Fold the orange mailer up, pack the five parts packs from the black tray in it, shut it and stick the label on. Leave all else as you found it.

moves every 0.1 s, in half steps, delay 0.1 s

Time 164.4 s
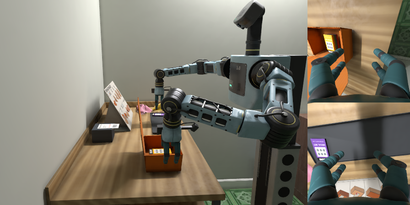C512 R506588643500600499493499400066t519459631i519542631m481541631r481459631e581523649 L509585448497593537506538408067t519541631i519458631m481458631r481542631e584549409

R505510650502504502500
R503522646502504502500e473506490
R502548634e453512483
R501572616
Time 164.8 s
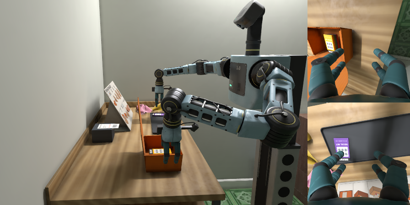C512 R506591666500600499491499400066t519459631i519542631m481541631r481459631e580524649 L509585448497593537506538407067t519541631i519458631m481458631r481542631e584549409

R499566584
R499544548
hold
R502506504
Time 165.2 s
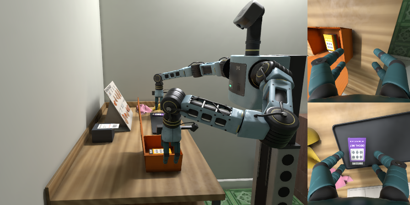C512 R506600679500600499491499400066t519459631i519542631m481541631r481459631e573527645 L509585448497593537506537407067t519541631i519458631m481458631r481542631e584549409

hold
hold
hold
hold
R500498498
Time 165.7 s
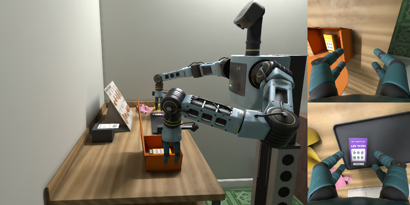C512 R506601679500600500490500400066t519459631i519542631m481541631r481459631e572527645 L509585448497593537506537407067t519541631i519458631m481458631r481542631e584549409

R500498494
hold
hold
hold
R502518500
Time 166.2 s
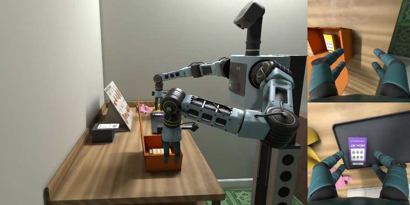C512 R506601679500600500490500400066t519459631i519542631m481541631r481459631e572527645 L509585448497593537506537407067t519541631i519458631m481458631r481542631e584549409

R500538500
R500554500
R500556500
R502550500
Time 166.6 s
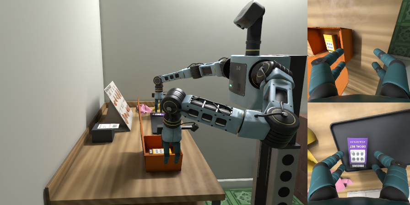C512 R505605679500600500490500400066t519459631i519542631m481541631r481459631e570529643 L510585448497593537506537407067t519541631i519458631m481458631r481542631e584549409

R502538498
R504524498
hold
hold
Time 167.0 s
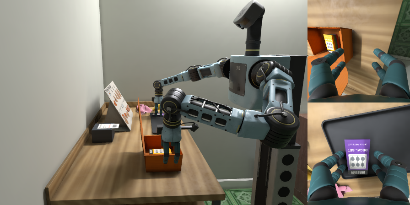C512 R505612679500600500491500400066t519459631i519542631m481541631r481459631e568533641 L509585448497593537506537407067t519541631i519458631m481458631r481542631e584549409

hold
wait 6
Rt500504500i500495500m500495500r500505500
hold
Rt500504500i500495500m500495500r500505500
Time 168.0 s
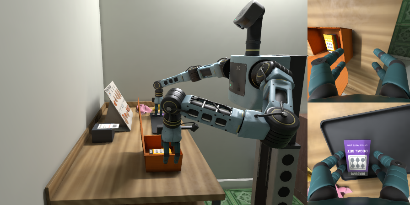C512 R505613679500600500490500400063t519461631i519540631m481540631r481460631e568533641 L509585448497593537506537407067t519541631i519458631m481458631r481542631e584549409

Rt500505500i500495500m500495500r500505500
Rt500505500i500495500m500495500r500505500
Rt500505500i500495500m500495500r500505500
Rt500502500i500495500m500495500r500505500
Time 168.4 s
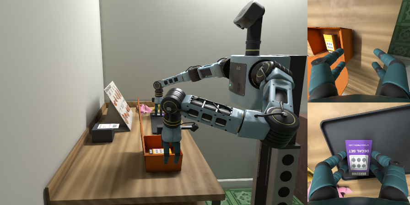C512 R505613679500600500490500400052t519466632i519535631m481534631r481466631e568533641 L509585448497593537506537407067t519541631i519458631m481458631r481542631e584549409

Rt500503499i500495499r500505499
Rt500508498i500487498m500487498r500513498
Rt500514497i500480496m500480496r500520496
R504486498i500479495m500479495r500521495
R504468496
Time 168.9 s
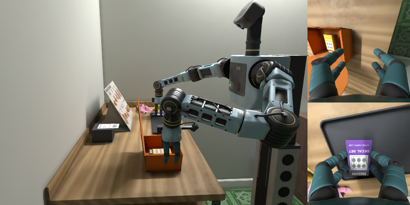C512 R505613679500600500490500400049t519468631i519533631m481533631r481468631e568533641 L509585448497593537506537407067t519541631i519458631m481458631r481542631e584549409

R503442492
R503414484
R505412484
R505436486
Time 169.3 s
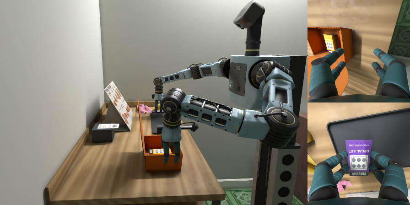C512 R505604678500600500490500400049t519468631i519533631m481533631r481468631e571530644 L509585448497593537506537407067t519541631i519458631m481458631r481542631e584549409

hold
hold
hold
hold
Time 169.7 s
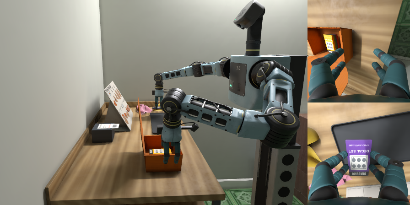C512 R506598677500600500490500400049t519468631i519533631m481533631r481468631e575527646 L509585448497593537506538407067t519541631i519458631m481458631r481542631e584549409

hold
R503474458
R507452417500498500500
R507440379
R509444359
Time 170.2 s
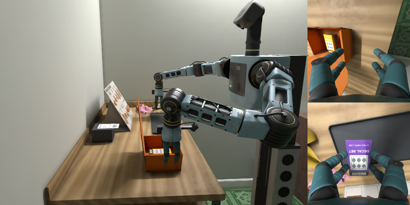C512 R506596672500600500491500400049t519468631i519533631m481533631r481468631e577525647 L509585448497593537506537407067t519541631i519458631m481458631r481542631e584549409

R505460349
R502476344498496498500
R500488342e488496497
R502494342498494498500e475498492
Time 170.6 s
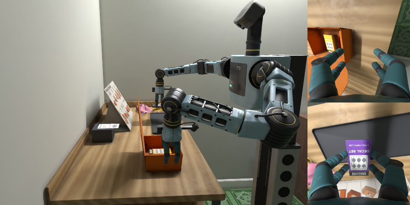C512 R506589650499600501491501400049t519468631i519533631m481533631r481468631e582523649 L510585448497593537506538407067t519541631i519458631m481458631r481542631e584549409

R502496342e467498488
R502496342498496500500
R500496340498496500500
R500498340498494500500
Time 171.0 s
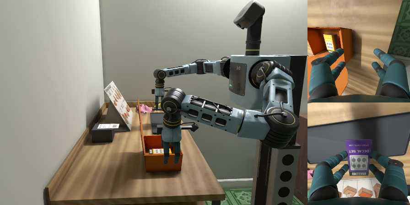C512 R506588626500600501494501400049t519468631i519533631m481533631r481468631e579523648 L509585448497593537506537407067t519541631i519458631m481458631r481542631e584549409

R500498340
R500498342498496500500
R500496342498496500500e423510449
R500496342498496500500e418508439
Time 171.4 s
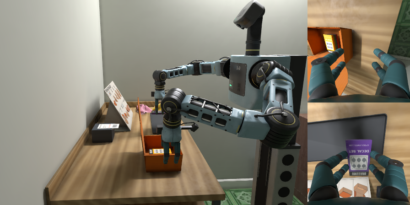C512 R505588602500600501496501400049t519468631i519533631m481533631r481468631e569525643 L509585448497593537506537407067t519541631i519458631m481458631r481542631e584549409

R500496342498494500500e415508429
R500498342e415508419
R500498344498494500500e418506413
R500496344
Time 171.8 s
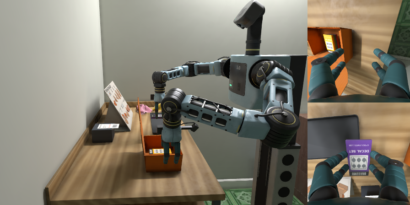C512 R504587578500600501499501400049t519468631i519533631m481533631r481468631e556526633 L509585448497593537506537407067t519541631i519458631m481458631r481542631e584549409

R500496344498496502500
R500496344498496502500
R500496344498496502500
R500496344498496500500
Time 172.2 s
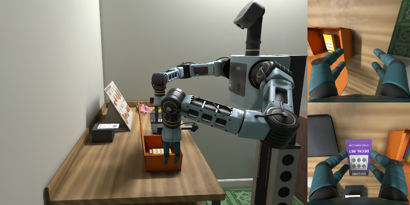C512 R504587553500600500501500400049t519468631i519533631m481533631r481468631e544527618 L509585448497593537506537407067t519541631i519458631m481458631r481542631e584549409

R502496344498496500500
R502496344498496500500e467498358
R500496344498494502500
R500498346
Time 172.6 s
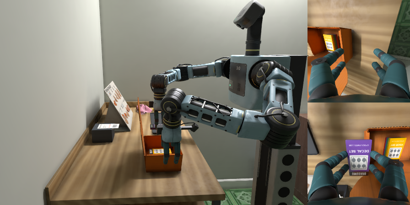C512 R504587529501600500503500400049t519468631i519533631m481533631r481468631e537528598 L509585448497593537506537407067t519541631i519458631m481458631r481542631e584549409

R501508352498496502500
R502524364498496502500
R502556400
R502584438
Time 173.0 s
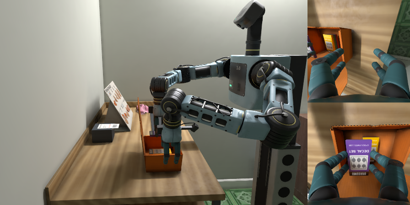C512 R503588505501600501505501400049t519468631i519533631m481533631r481468631e536528574 L509585447497593537506538407067t519541631i519458631m481458631r481542631e584549409

R500588474
R500574494
R500546502
R502524504
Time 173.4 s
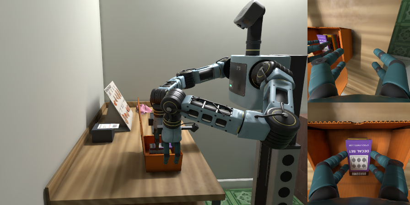C512 R503600497501600500506500400049t519468631i519533631m481533631r481468631e540534564 L509585448497593537506538408067t519541631i519458631m481458631r481542631e584549409

hold
hold
hold
hold
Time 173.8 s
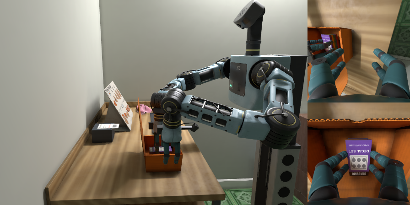C512 R503603497500600500506500400049t519468631i519533631m481533631r481468631e540536564 L509585448497593538506538408067t519541631i519458631m481458631r481542631e584549409

hold
hold
R502500504
R502500506
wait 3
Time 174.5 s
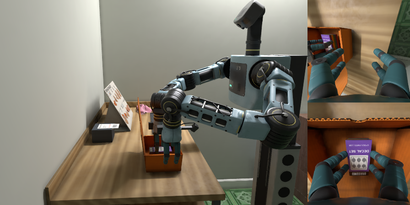C512 R503603498500600500506500400049t519468631i519533631m481533631r481468631e540536564 L509585448497593538506538408067t519541631i519458631m481458631r481542631e584549409

hold
R502502502 L459502491510502507500
R502504504 L417504479521502517500
R502506502 L380508469529504522500
R500508502 L364510464532502526500
